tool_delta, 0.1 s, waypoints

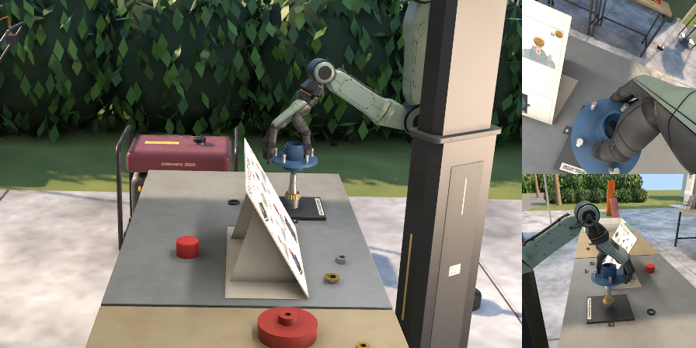R 109 642 2081, 19 95 -26, -97 21 7, 92, tips 19 11 149, 27 123 150, 4 122 150, -17 118 146. Base. Camera 816, 1 32 95, 100 -3 0

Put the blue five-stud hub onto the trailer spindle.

R492506529499500501485t502532496i499481504m501488500r501497500 B499500500
